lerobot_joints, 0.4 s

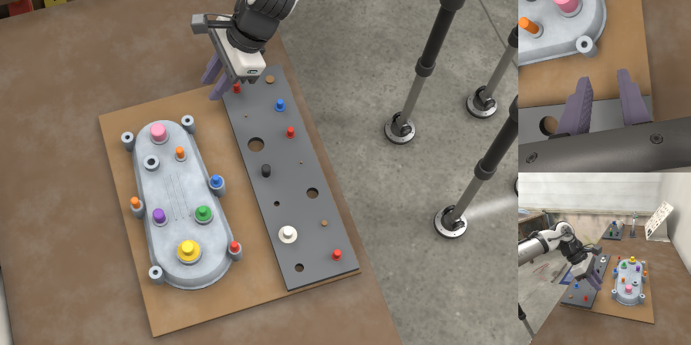R joints 61 92 -80 125 70 -83 -116, 744 14 95, 51 1 -86, 2 -100 0, 26. Torso joints 558. Base. Camera 885 650 1134, -14 -39 -91, -93 36 -1
{"j1.pos": 60.8, "j2.pos": 92.3, "j3.pos": -79.9, "j4.pos": 124.9, "j5.pos": 70.2, "j6.pos": -82.7, "j7.pos": -116.4, "grip.pos": 24, "t1.pos": 558.1, "forward.pos": 0.0, "left.pos": 0.0, "turn_left.pos": 0.0}

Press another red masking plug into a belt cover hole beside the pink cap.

{"j1.pos": 68.7, "j2.pos": 90.5, "j3.pos": -80.4, "j4.pos": 136.8, "j5.pos": 69.4, "j6.pos": -85.2, "j7.pos": -111.4, "grip.pos": 24, "t1.pos": 558.5, "forward.pos": 0.1, "left.pos": 0.0, "turn_left.pos": 0.0}
